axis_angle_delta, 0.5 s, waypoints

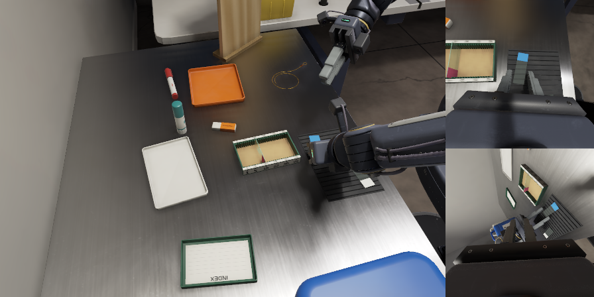R 401 -238 161, 60 64 -49, -43 -25 -86, 16. L 418 -142 20, 3 -64 -76, -100 -3 -1, 33. Camera 675 341 627, -4 -65 -76, -99 11 -4

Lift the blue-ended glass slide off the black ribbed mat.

right position: 0.0 0.0 0.0; rotation: 0.56 0.81 -0.16 0.1
left position: 0.0 0.0 -0.5; rotation: 0.93 0.35 0.05 0.1; gripper: 2.2
